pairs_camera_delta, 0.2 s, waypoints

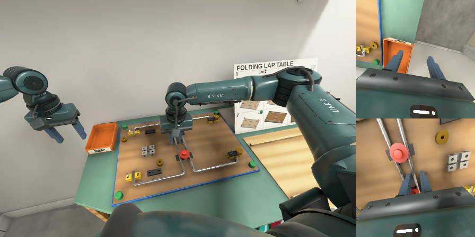R -11 89 542, -3 76 65, -97 12 -19, 22. L -368 64 471, 1 75 66, -97 16 -17, 63. Base. Head -19 41. Camera 467, 0 -75 -66

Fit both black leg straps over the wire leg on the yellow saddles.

R: position x=-3 y=-16 z=-22 rotation rx=-0.1 ry=+0.0 rz=+0.0 grip=+40 | L: position x=+37 y=-8 z=+17 | base forward=+0 left=+0 turn_left=+0.0
